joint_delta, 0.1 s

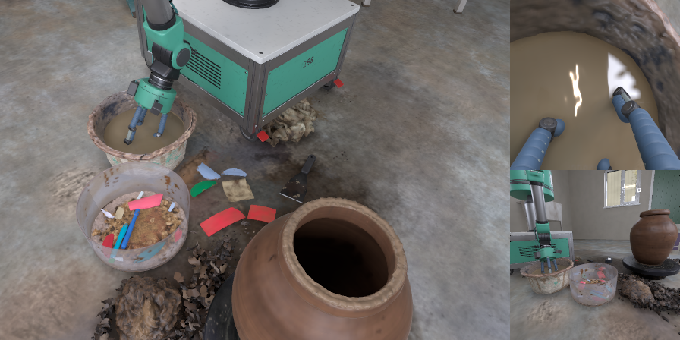R joints 85 100 32 63 0 -48 90, 76 -518 38, 5 -54 -84, 8 -83 55, 58. Torso joints 5. Camera 793 -916 855, -39 54 -74, 73 67 10

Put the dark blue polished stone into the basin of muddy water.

R500472512526499487500501
